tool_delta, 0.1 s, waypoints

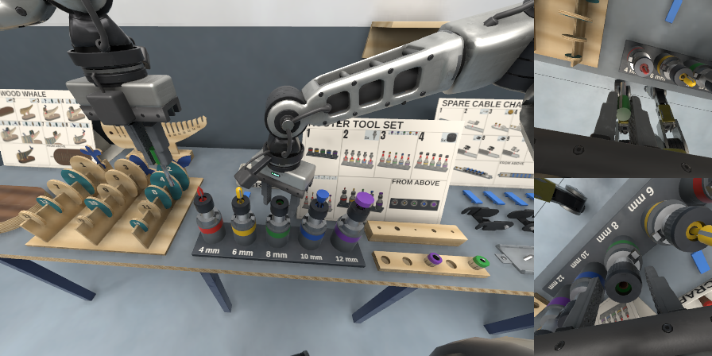R 28 309 261, 0 100 0, -84 0 54, 54. L -187 175 254, 0 100 0, 100 0 -6, 15. Base. Camera 462, 0 66 75, 100 0 0

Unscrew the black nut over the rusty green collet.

R499500500500500578500 L500500499500500500486 B499500500
